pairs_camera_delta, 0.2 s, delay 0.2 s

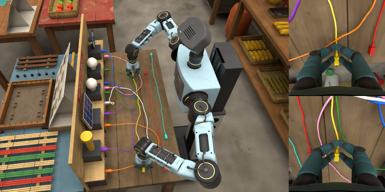R -78 -148 1614, 0 62 78, -99 11 -9, 0, tips 18 -1 130, 19 7 131, -19 11 130, -19 -12 130. L -3 365 1218, 0 61 79, 100 1 -1, 0, tips 19 2 131, 19 -6 132, -19 -12 130, -19 11 130. Base. Camera 1229, 0 -62 -79

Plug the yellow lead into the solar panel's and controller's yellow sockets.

R: position x=-10 y=+8 z=-66 rotation rx=+0.0 ry=-12.5 rz=-16.1 thumb thumb_x=+0 thumb_y=+33 thumb_z=-27 index index_x=+0 index_y=-46 index_z=-46 middle middle_x=+0 middle_y=-46 middle_z=-42 ring ring_x=+0 ring_y=+46 ring_z=-42 | L: position x=-22 y=-64 z=-10 rotation rx=+0.0 ry=+11.4 rz=+14.4 thumb thumb_x=+0 thumb_y=-34 thumb_z=-28 index index_x=+0 index_y=+46 index_z=-48 middle middle_x=+0 middle_y=+46 middle_z=-41 ring ring_x=+0 ring_y=-45 ring_z=-41 | base forward=+0 left=+0 turn_left=+0.0
